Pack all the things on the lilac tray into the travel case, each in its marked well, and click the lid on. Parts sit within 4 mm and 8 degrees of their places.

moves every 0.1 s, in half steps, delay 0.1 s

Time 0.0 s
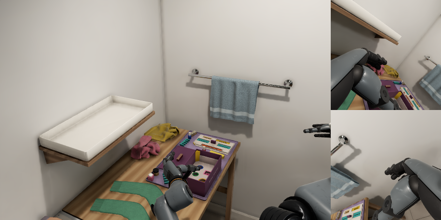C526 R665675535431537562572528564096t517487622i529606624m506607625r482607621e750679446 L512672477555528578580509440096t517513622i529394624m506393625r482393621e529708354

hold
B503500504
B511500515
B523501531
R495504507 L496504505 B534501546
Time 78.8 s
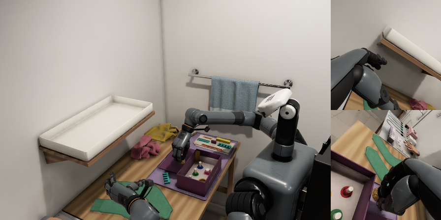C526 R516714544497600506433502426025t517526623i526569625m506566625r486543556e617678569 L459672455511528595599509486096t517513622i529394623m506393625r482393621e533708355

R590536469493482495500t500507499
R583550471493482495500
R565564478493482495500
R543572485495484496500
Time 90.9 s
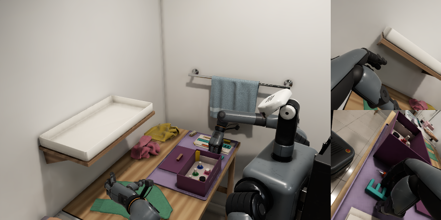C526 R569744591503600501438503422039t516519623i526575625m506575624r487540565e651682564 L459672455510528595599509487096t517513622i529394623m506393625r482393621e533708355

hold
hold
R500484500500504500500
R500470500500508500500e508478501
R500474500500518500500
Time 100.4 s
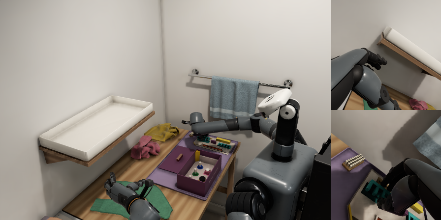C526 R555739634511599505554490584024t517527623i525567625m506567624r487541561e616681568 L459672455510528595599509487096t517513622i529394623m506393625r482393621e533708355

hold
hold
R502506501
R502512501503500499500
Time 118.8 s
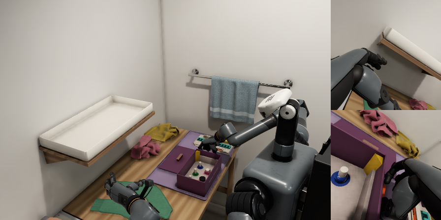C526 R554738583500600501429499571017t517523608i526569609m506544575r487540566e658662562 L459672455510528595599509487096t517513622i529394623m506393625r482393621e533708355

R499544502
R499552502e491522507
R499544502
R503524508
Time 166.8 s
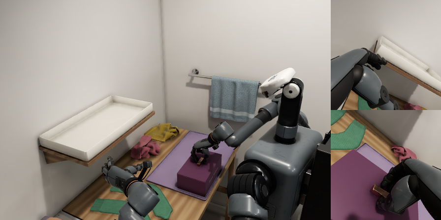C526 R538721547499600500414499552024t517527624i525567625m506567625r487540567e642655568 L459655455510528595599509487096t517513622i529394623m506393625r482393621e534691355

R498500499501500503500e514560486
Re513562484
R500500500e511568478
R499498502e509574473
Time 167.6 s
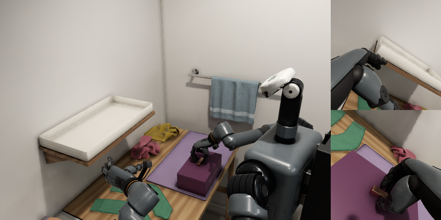C526 R537721547498600500414498551024t517527624i525567625m506567625r487540567e646684558 L459654455510528595599509487096t517513622i529394623m506393625r482393621e533691355

Re488580444
Re484576438
R500498500e480572432
Re475568428
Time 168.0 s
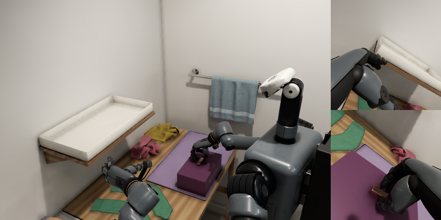C526 R537721547498600500414499551024t517526624i525567625m506567625r487540567e644701546 L459654455510528595599509487096t517513622i529394623m506393625r482393621e533691355

R499500502502500501500e470562424
R499500502e467556422
R500490500t500495500i500504500m500505500e467538442
R500472500502502501500t500488500i501510500m500510500e472514478
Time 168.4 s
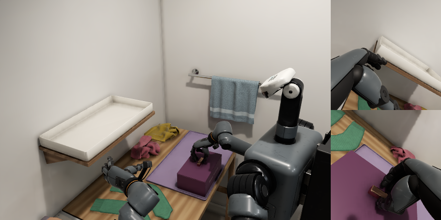C526 R537721547498600500414499551025t517526624i525567625m506567625r487540567e638715529 L459655455510528595599509487096t517513622i529394623m506393625r482393621e533691355

R497452501504502506500t500486500i501513500m500513500
R497434503507500514500t500490500
R494430504513500520500
R492434503516500524500
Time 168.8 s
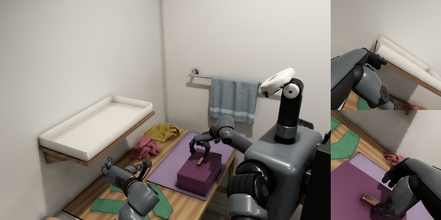C526 R536709547491599504415490551050t517513624i527580625m506580625r487540567e633717527 L459655455510528595599509487096t517513622i529394623m506393625r482393621e533691355

R490442503516500526500
R492450503514500525500e504506489
R494460504512500520500e501508481
R495472502509500514500e501506486
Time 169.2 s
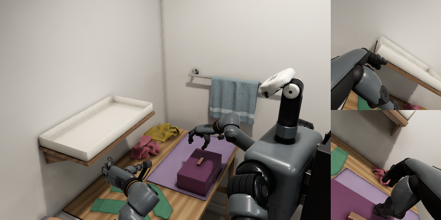C526 R534697549473595515418469549052t517512624i527581625m506581625r487540567e634717527 L459655455510528595599509487096t517513622i529394623m506393625r482393621e533691355

R497482501505500509500
hold
hold
hold
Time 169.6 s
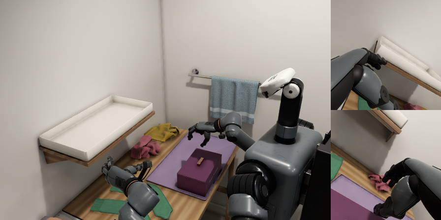C526 R533694549468593518420463548052t517512624i527581625m506581625r487540567e634717525 L459654455510528595599509487096t517513622i529394623m506393625r482393621e533691355

hold
hold
hold
hold
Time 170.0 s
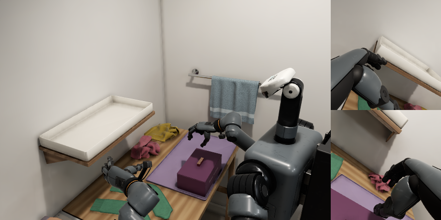C526 R533694549468593518420463548052t517512624i527581625m506581625r487540567e634717525 L459654455510528595599509487096t517513622i529394623m506393625r482393621e533691355

hold
hold
hold
hold
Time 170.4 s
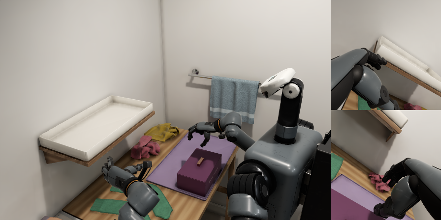C526 R533694549468593518420463548052t517512624i527581625m506581625r487540567e634717525 L459654455510528595599509487096t517513622i529394623m506393625r482393621e533691355

done
